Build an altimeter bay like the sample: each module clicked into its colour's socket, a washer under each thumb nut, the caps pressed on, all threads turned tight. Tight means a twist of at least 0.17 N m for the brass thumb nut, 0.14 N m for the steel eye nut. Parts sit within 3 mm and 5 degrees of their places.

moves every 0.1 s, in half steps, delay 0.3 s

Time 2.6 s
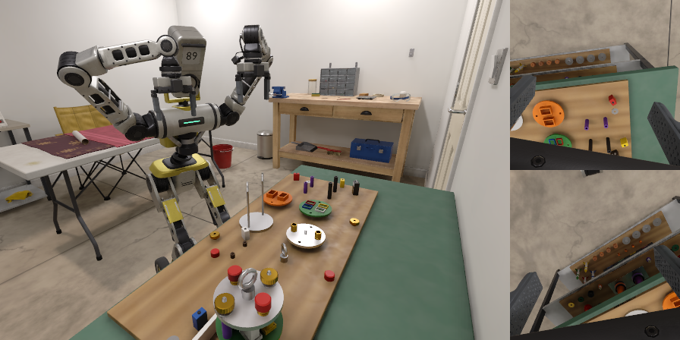C521 R434538474500600500580500559110e364499465 L499529502500600500580500560110e509492571

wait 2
L500502500
R500502500e498492496 Le504490503
Re497484495 Le506482504
Re497480493 Le509478505
Re497480493 Le511478504
Re497476493 Le511476504
Re498474490 Le511472504
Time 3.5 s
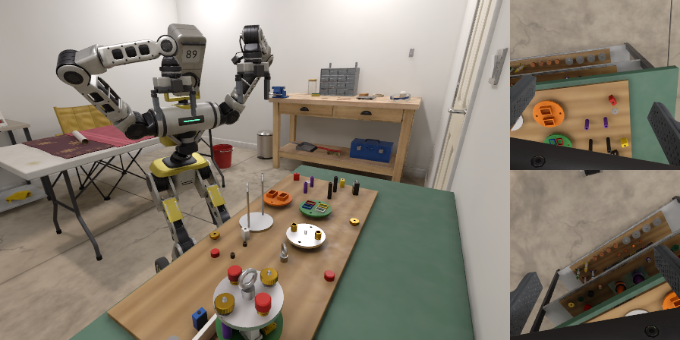C521 R434539474500600500580500559110e363497465 L499529502500600500580500560110e509490572

Re498472490 Le511468504
Re499470489 Le512468501
Re499468489 Le512468501
Re500468491 Le512466501
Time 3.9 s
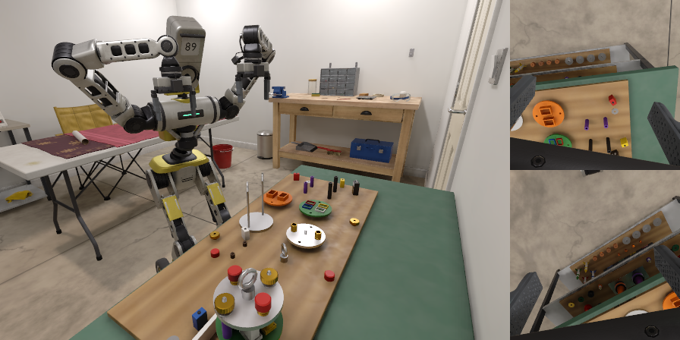C521 R434539474500600500580500559110e363492463 L499529502500600500580500560110e511485572

Re500468491 Le511466499
Re502468490 Le511468499
Re502468490 Le510468498
Re504468489 Le510466498
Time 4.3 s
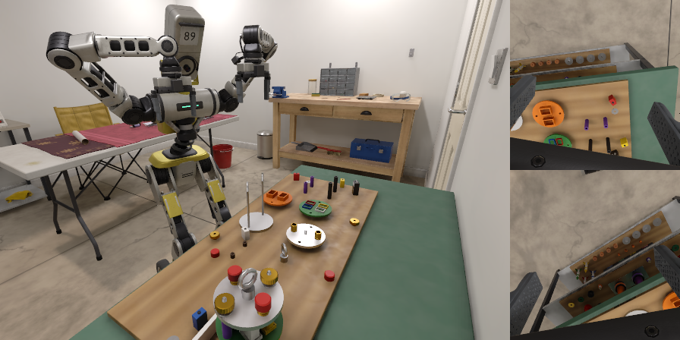C521 R434539474500600500580500559110e363485461 L499529502500600500580500560110e514478573

Re505470491 Le507468497
Re503474492 Le507472497
Re504478494 L500498500e505478497
R500498500e502482495 Le505482497
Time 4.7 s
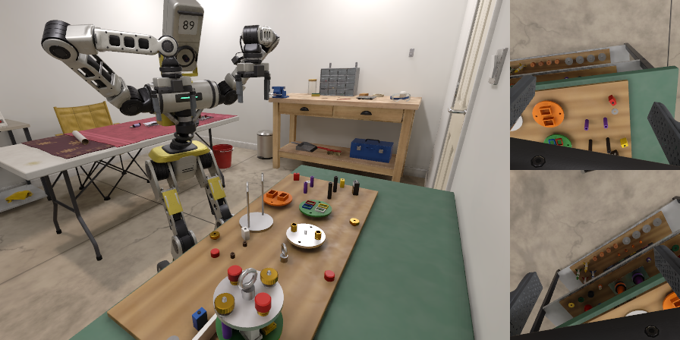C521 R434539474500600500580500559110e363478459 L499529502500600500580500560110e516471572

Re503486496
hold
hold
hold
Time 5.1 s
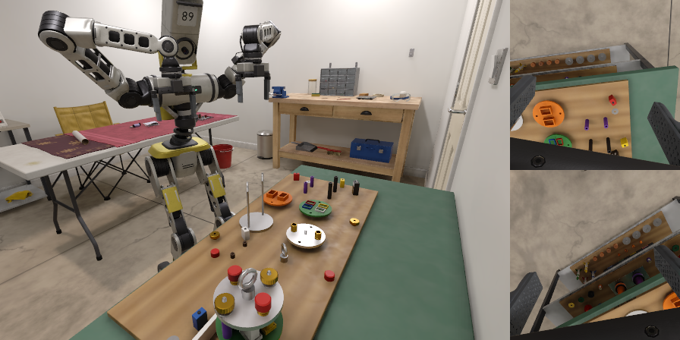C521 R434539474500600500580500559110e364473457 L499529502500600500580500560110e517465571

hold
B500500498
B500500489
B500500473
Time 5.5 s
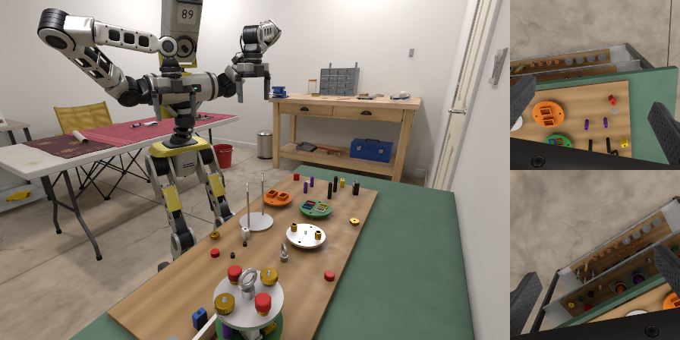C521 R434539474500600500580500559110e364473457 L499529502500600500580500560110e518465571

B500500457
R497500499 B500500444
L499500498 B500500435
B500500431
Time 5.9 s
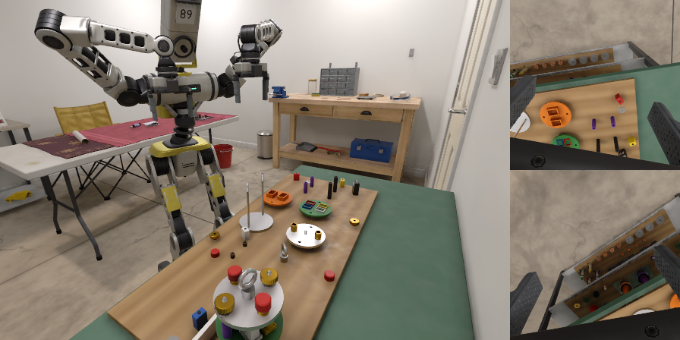C521 R429539473500600500583500555110e361473459 L496529498500600500583500555110e518465568

L497500499 B500500432
B500500437
B500500446
B500500460
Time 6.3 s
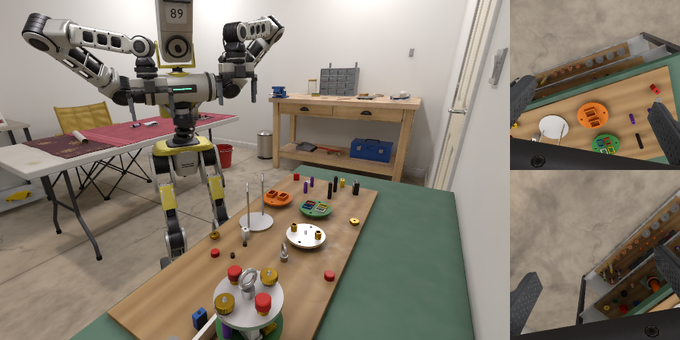C521 R413539472500600500592500538110e343473471 L483529483500600500592500538110e518465548

L503500501 B500500477
B502500492
R502498499 B508500499
L502500499 B518500500
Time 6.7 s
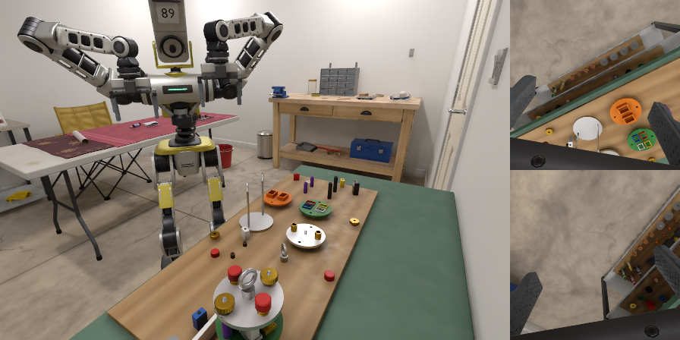C521 R400539473500600500597500524110e329473484 L471529474500600500597500524110e515465530

B529500498
R501502497 B539500497
B548500496
B556500496
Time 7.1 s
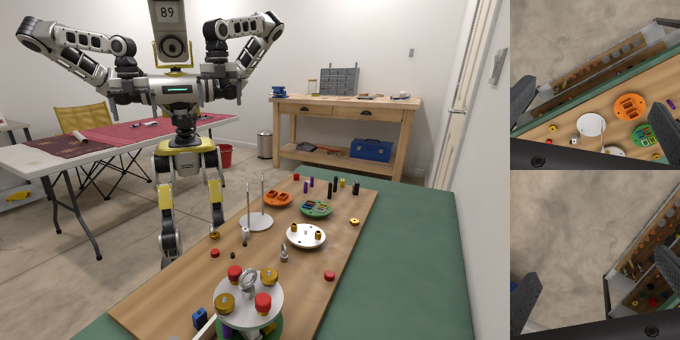C521 R401538469500600500597500524110e330473481 L472529469500600500597500524110e516465527

B562500496
B566499495
B568499495
B568500495
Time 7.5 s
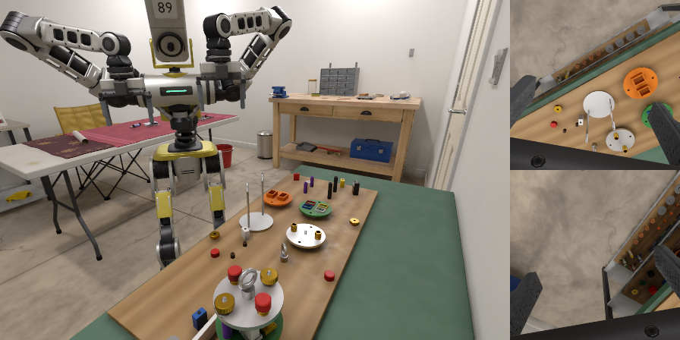C521 R405538448500600500597500523110e334473463 L476529448500600500597500523110e520465507

B567500495
B564500495
B560500495
B554500496
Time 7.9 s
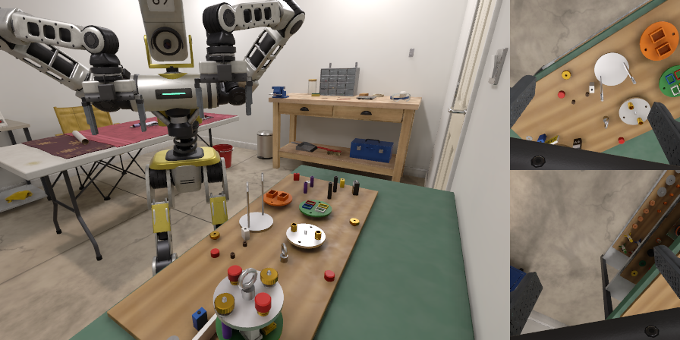C521 R410539420500600500598500521110e339473436 L481529418500600500598500521110e526465478

B546500497
B537500498
B527500498
B517499498
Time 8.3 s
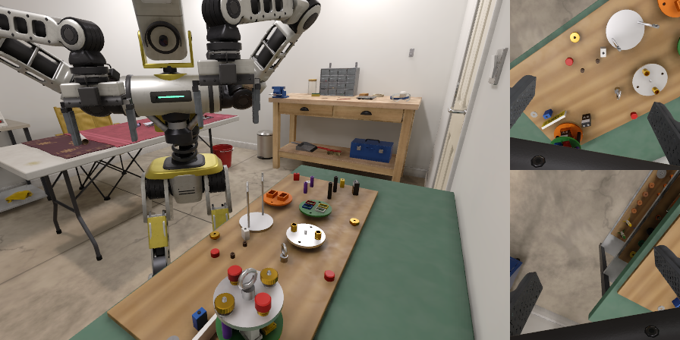C521 R414539395500600500598500520110e344473412 L486529393500600500598500520110e531465451

B507500500
L499498503 B500500507
B499500517
B500500529
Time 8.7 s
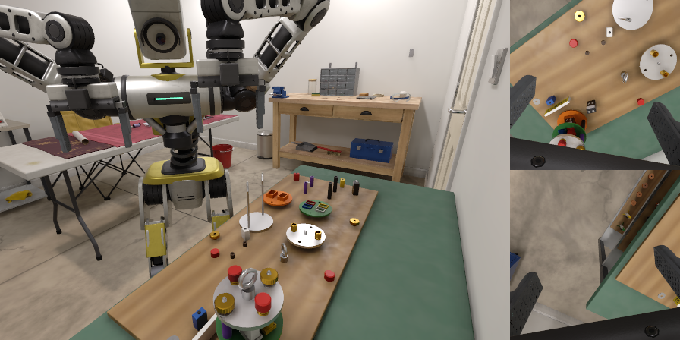C521 R416539385500600500598500519110e346473400 L487529382500600500598500519110e533465438

R501500497 L502500499 B500500540
B500500551
R503500501 B501500560
B501500567
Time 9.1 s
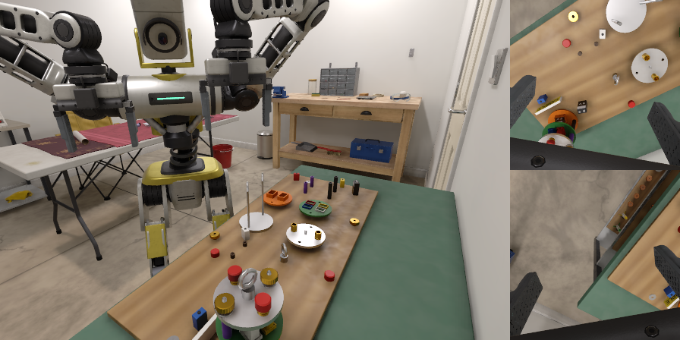C521 R421539385500600500597500525110e349473396 L492529386500600500597500525110e534465442

L502502499 B500500572
B500500576
B500500579
L500500500 B500500580
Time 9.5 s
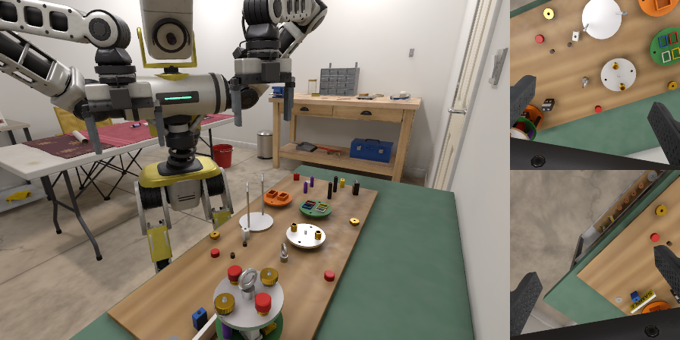C521 R437539383500600500591500543110e363473382 L506529398500600500590500543110e538465460

B500500578
B500500575
B500500571
B500500564
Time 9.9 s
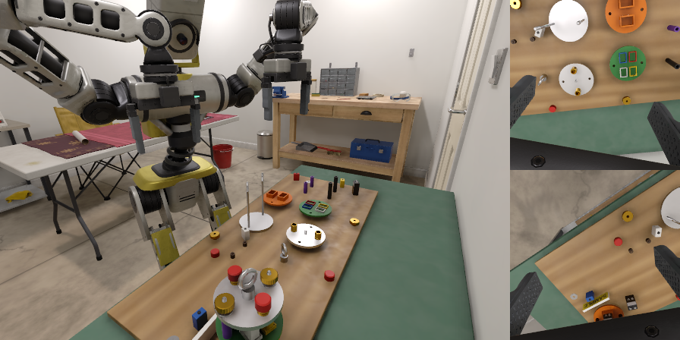C521 R457539387500600500578500562110e385473368 L521529417500600500578500563110e537465484

B500500556
B500500547
L499500498 B500500536
B500500525
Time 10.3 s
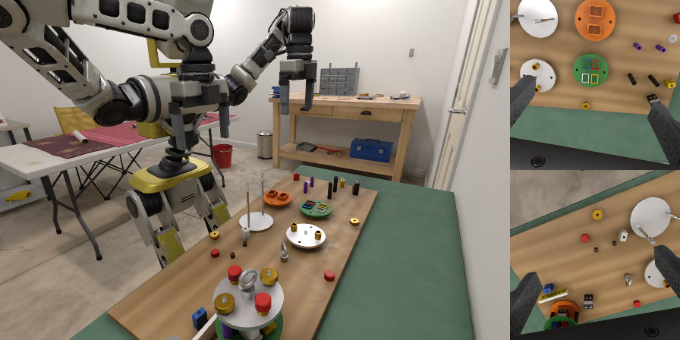C521 R473539393500600500564500577110e407473360 L530529436500600500564500577110e532465506

R497500499 B500500513
L499500498
hold
hold
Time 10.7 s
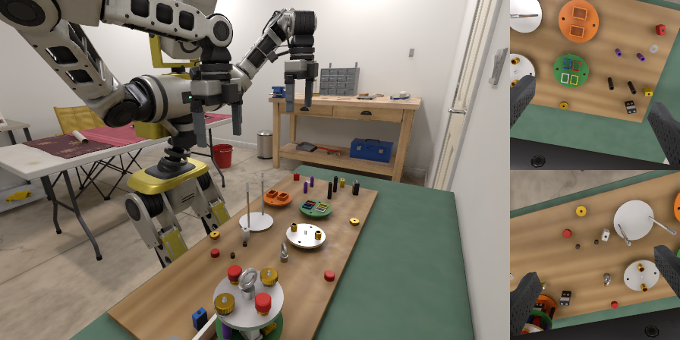C521 R480539397500600500556500583110e421473358 L532529446500600500556500583110e526465517

hold
hold
R509516481500520500460 L519520502500496500460e521522503
R519536456500542500460 L540542505500492500460e537540505
R530556433500564500460 L563568508500488500460e547556507
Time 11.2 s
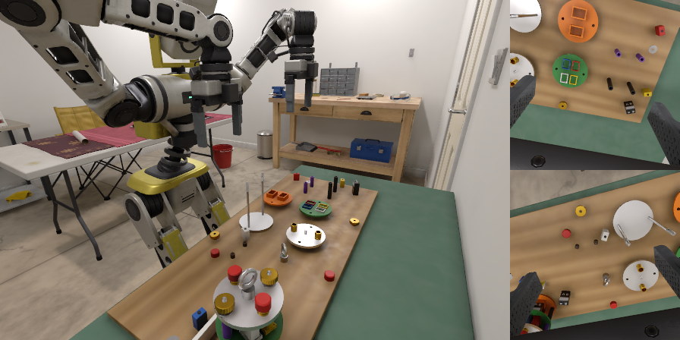C521 R480539397500600500556500583110e420473358 L532529445500600500556500583110e527465517

R535566419500578500460e512538474 L576580511500484500463e546560505
R538572411500586500500e518560463 L583588512500482500500e546568505
R539574409500588500500e518570463 L585588511500482500500e544572504
R539574409499588498500e520564471 L583590512500484500500e538570500
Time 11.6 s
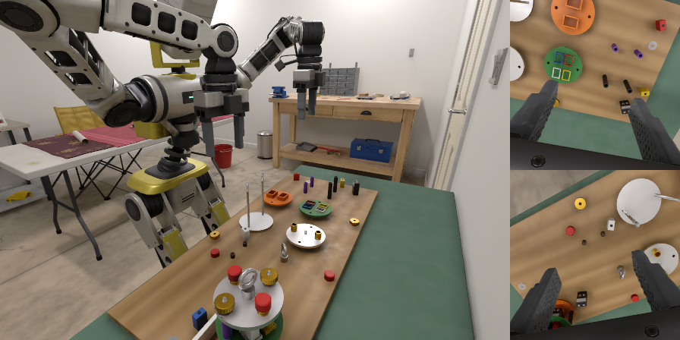C521 R484545389500600500576500565068e421475356 L540537446500600500551500586068e533473518

R540574411497588499500e522562476 L583588512499484498500
R540574411497588499500e527556483 L583588512499484498500
R540574411500588500500e530554488 L582588510499482498500e524564486
R538572411499588498500e533554491 L582588510500482500500
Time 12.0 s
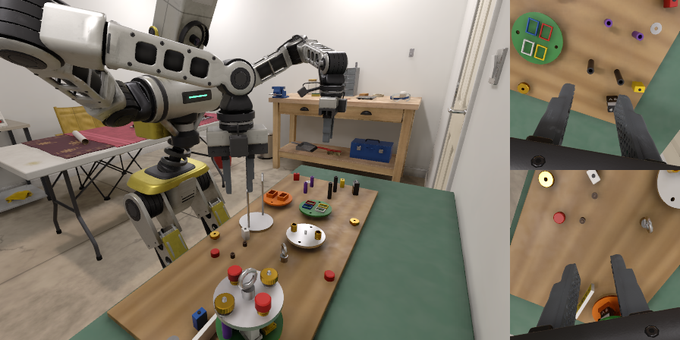C521 R493563368500600500600500498031e426491348 L560559449499600500539500592040e544490518

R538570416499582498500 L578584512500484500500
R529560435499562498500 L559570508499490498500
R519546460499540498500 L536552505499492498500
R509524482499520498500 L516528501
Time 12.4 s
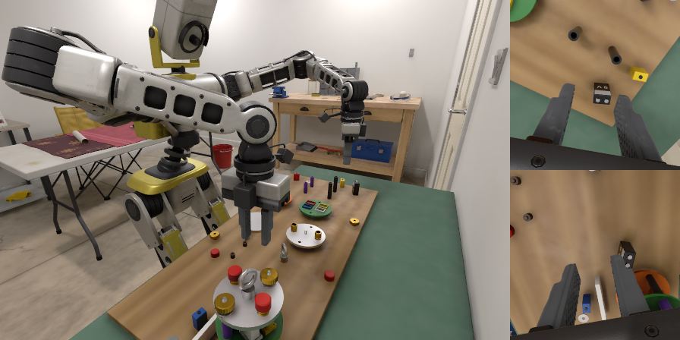C521 R500577351499600500583501444031e431500346 L575575452499600500528500596040e547500515

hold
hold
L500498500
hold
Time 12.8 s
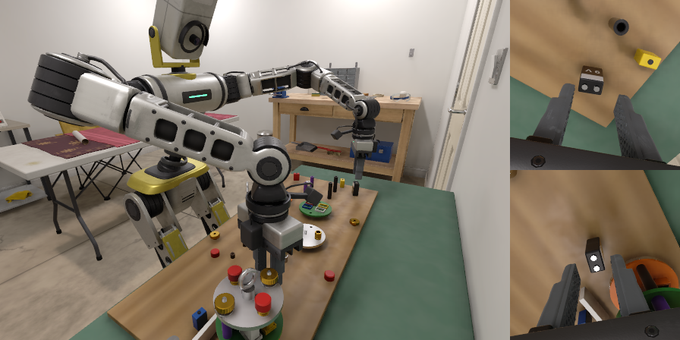C521 R504587341500600500560500420031e437506346 L584587453500600500522500598040e549507511

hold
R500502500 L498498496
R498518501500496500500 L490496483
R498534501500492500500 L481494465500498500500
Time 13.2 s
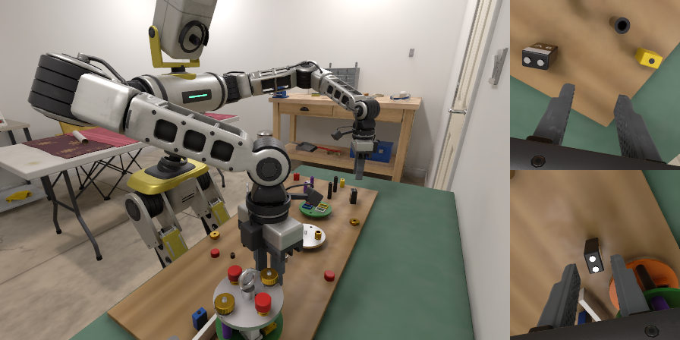C521 R504587341500600500560500420031e437506346 L584587453500600500522500598040e549507511

R498540501500492500500 L473492447502496499500
R498534501 L468494437500496500500
R500520500 L473502447500496500500
L482508466
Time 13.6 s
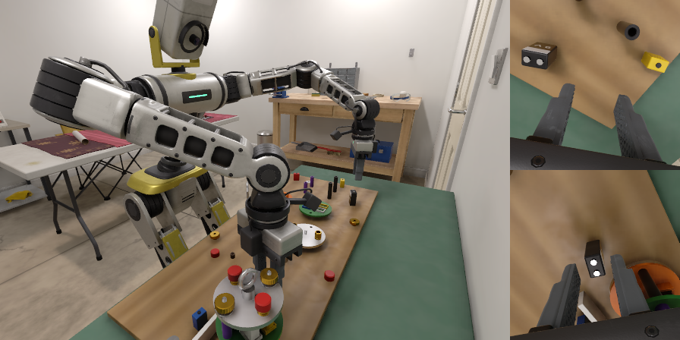C521 R504591341500600500562500421031e437508346 L582586449500600500521500598040e549507509

R501500502 L492508484
hold
hold
hold
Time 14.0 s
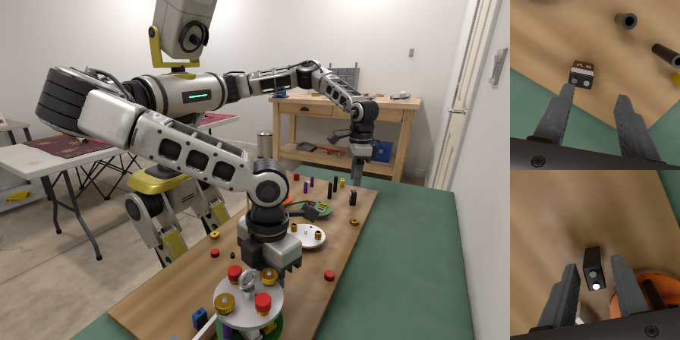C521 R504595341500600500563500422031e438511346 L577586439500600501518499598040e549507500

R500500500500500500469 L496500491
L491500482500498500500
L493502486
hold
hold
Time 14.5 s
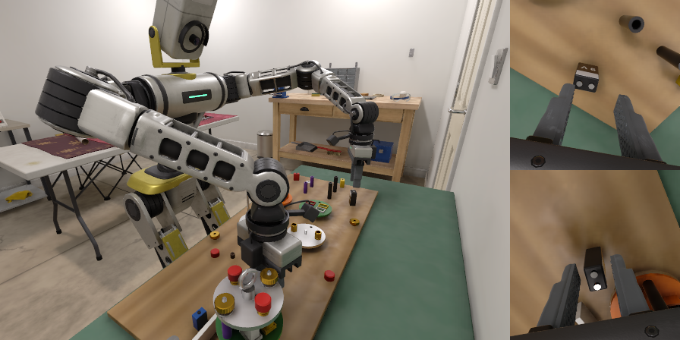C521 R504595341500600500563500422031e438511346 L576587437500600500518500598040e549507499

hold
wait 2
L501518497
L501536497
L500542500
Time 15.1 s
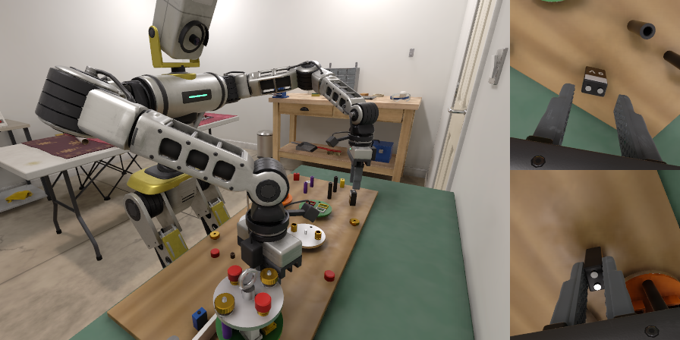C521 R504595341500600500563500422016e438511346 L576587436500600500517500598040e548508498

L500534500
L500520500
hold
hold
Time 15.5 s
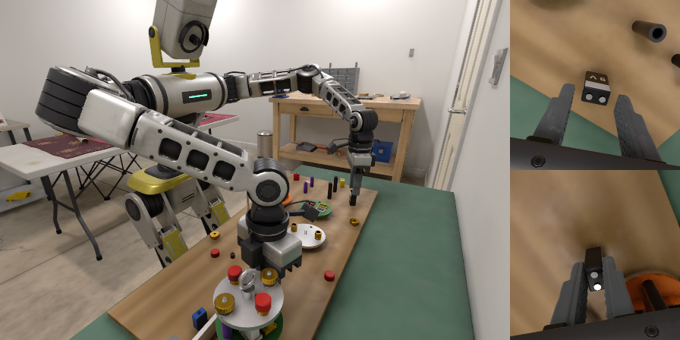C521 R504595341500600500563500423016e438511346 L576593435500600500517500598040e549511496

L500502500500500500460
hold
L500500500
hold
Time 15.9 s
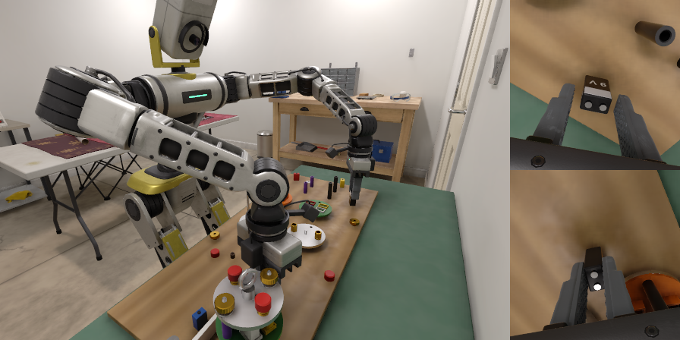C521 R504595341500600500563500422016e438511346 L576595435500600500517500598040e549512496

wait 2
L498476501
L494452501498502501500e498466510
L476432500497506499500e497452521
L453430502496510497500
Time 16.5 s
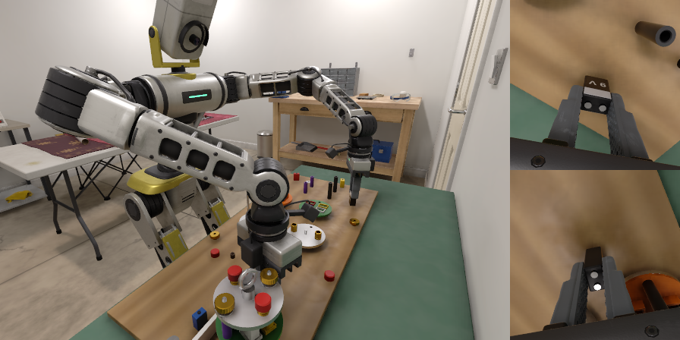C521 R504595341500600500563500422016e438511346 L576595435500600500518500598025e549512496

L424450503496514495500
L402478504495518494500
L393498504492522493500
L392506504490522493500e493478519
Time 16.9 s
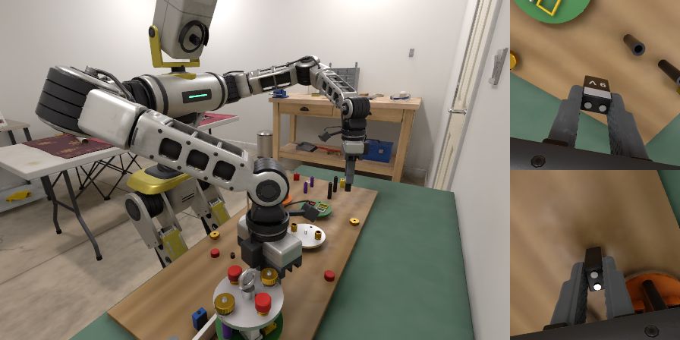C521 R504595341500600500563500422016e438510346 L566581436502600497524502597025e548501503

L392510504491522495500e494478511
L392510504491522495500
L393510504492522497500
L401512505495520498500
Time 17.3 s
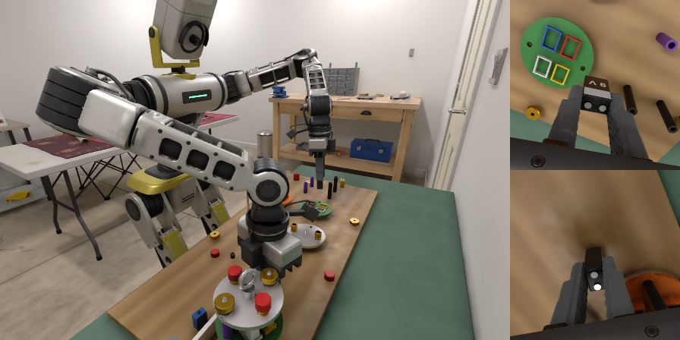C521 R504595341500600500563500423016e438511346 L546581436507599491538506592025e547498507

L427516504497514499500
L454520502500510500500
L478514501
hold
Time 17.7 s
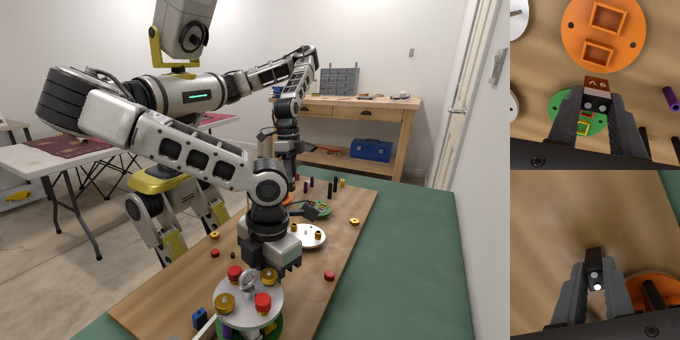C521 R504595341500600500563500422016e438511346 L525583437508599485551509585025e546495504

hold
hold
hold
L502502504
L501506506
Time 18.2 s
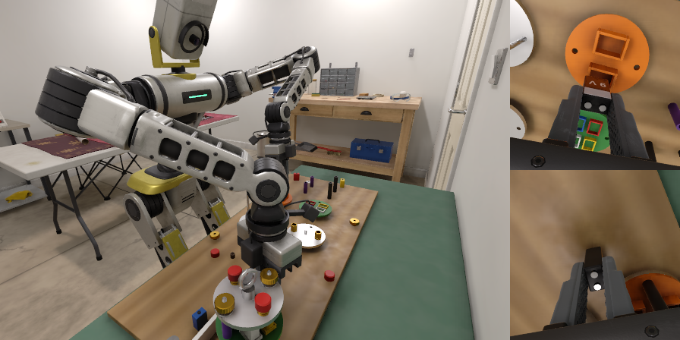C521 R504595341500600500563500423016e438511346 L520586438507599485554509584025e546496501

L499506507
L498506505
L498504505
L498504505501502502500
L501506502509502505500
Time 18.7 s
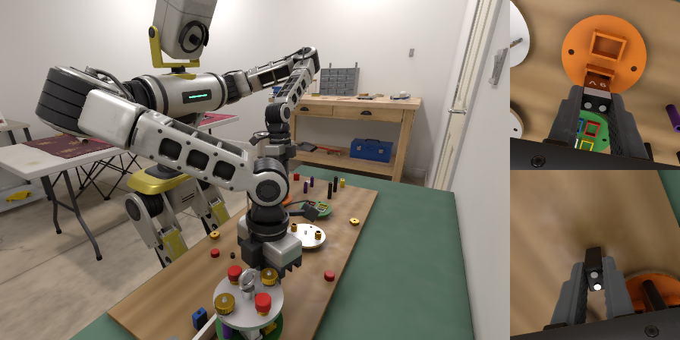C521 R504595341500600500563500422016e438511346 L521587439507599485554509584025e546497502

L502508495517500508500e497500470
L502504490519500509500e494496463
L502502490517502508500
L502500495511502506500
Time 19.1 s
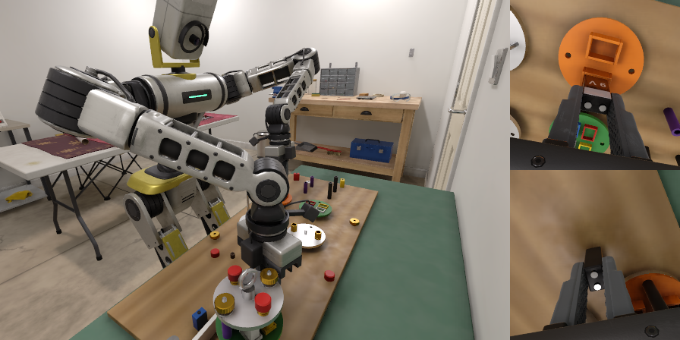C521 R504595341500600500563500423016e438511346 L520588440506599487554508584025e547497502

hold
hold
hold
L500506500
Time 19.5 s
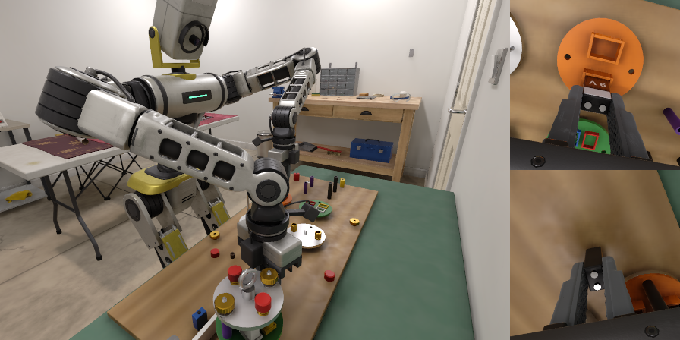C521 R504595341500600500563500423016e438511346 L521588438500600500555500584025e546497495

L500510500
L500512500
L500508500
L500504500
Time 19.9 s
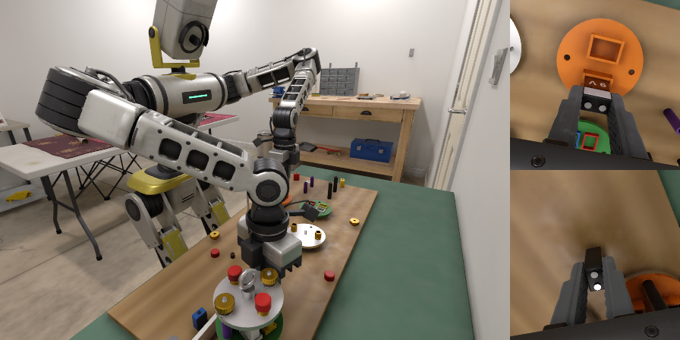C521 R504595341500600500563500422016e438511346 L521589438500600500555500584025e546498495

hold
hold
R501474502 L502500499500500500510
R500446509 L502496499
R504426531500498500500e491456504 L501474502500498500500
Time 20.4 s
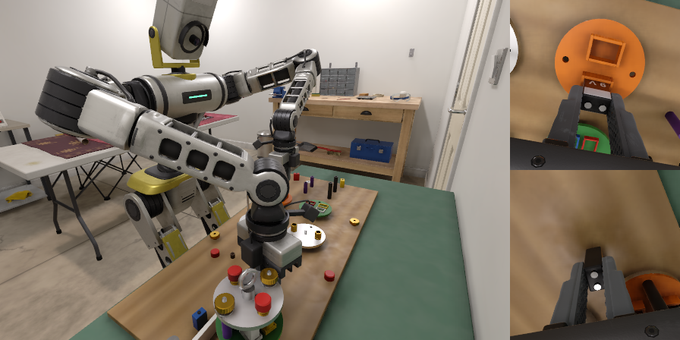C521 R504595341500600500563500422016e438511346 L521591438500600500555500584025e546499495

R506422559501494502500e498448510 L506450504500494500500
R509434584499492503500e506456513 L532440516500478500500
R508452602500492500500e516466515 L559444532500460500500
R510460610500490500500 L579460542500444500500
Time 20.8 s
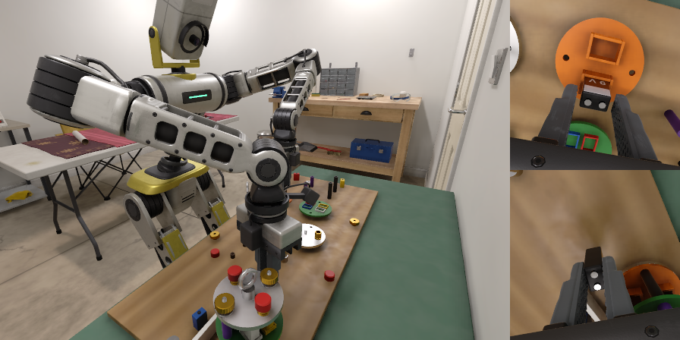C521 R504586344500600500564500423016e436506346 L521589438500600500554500584035e546498495

R511460612500490500500 L590478546500438500500
R511462612500490500500 L593486547500434500500
R511462612503490501500 L594486549500434500500e500522562
R510462610503490501500 L594486549502434499500
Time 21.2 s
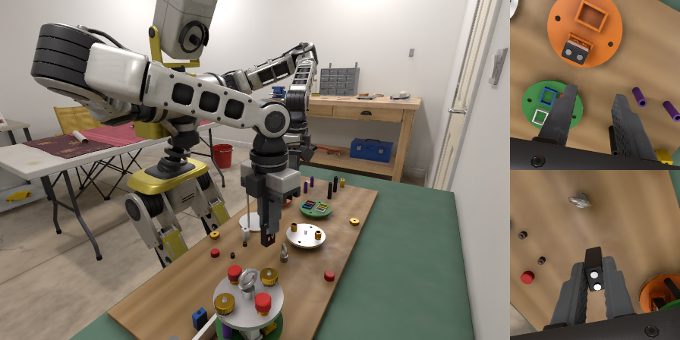C521 R506574365500600499568500427016e439497349 L532577443500600500530500595035e545493508

R510464610500490500500 L594488549502436499500e498524547
R511462612500490500500 L593486547500438500500e497524541
R511462612500490500500 L587488545500440500500e498520529
R512462609501490497500 L567498535500452500500
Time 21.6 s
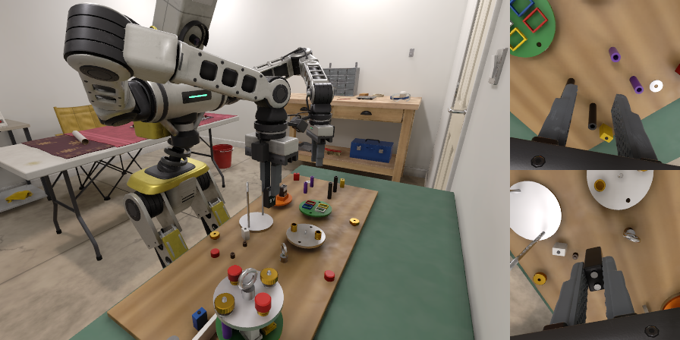C521 R508565391500600500574500433016e449489358 L554574455500600500476500597035e545497524

R510462610500490496500e542468562 L543508522501468497500
R511462612501490493500e540468565 L523508511501484497500
R511468612500490491500e536472567
R510496606501492488500
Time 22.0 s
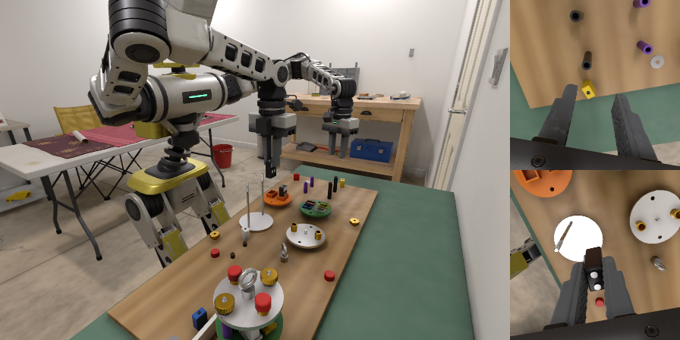C521 R510558412500600499578499438016e457485366 L570572463499600500443500582035e545500529

R509532595500492487500
R506572564500494487500
R504600531501496488500
R502612508503498492500
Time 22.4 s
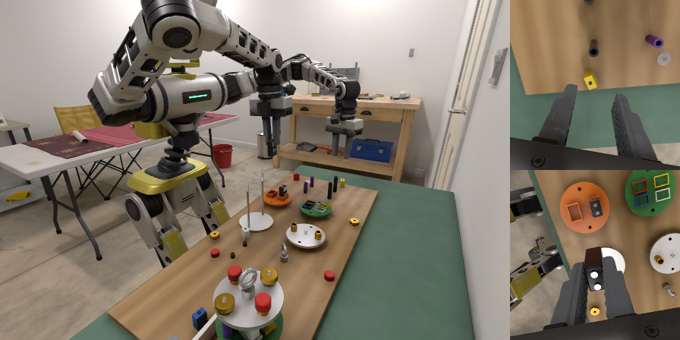C521 R512553436507600499582494444016e466479381 L572573465500600500437500578035e545501529

R500610500502498495500
R499588498e525532519
R498562501499500498500e518520520
R500532500e510514507
